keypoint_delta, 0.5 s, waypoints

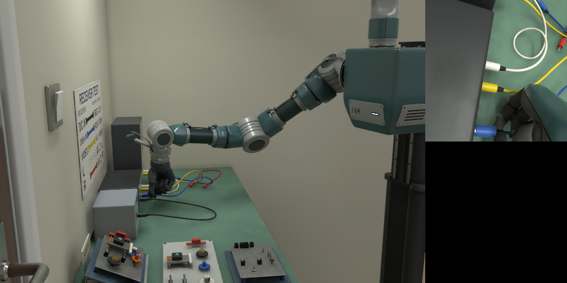R -203 463 1290, -25 89 -37, 22 43 88, 0, tips 14 41 104, 19 53 108, 7 45 63, -10 43 56, -22 42 51. Base. Camera 495, 0 21 98, 100 1 0

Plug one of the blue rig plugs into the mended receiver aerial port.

R495497496501499500501499500t508522485i506476479m500500500r500500500l500500500 B500500500
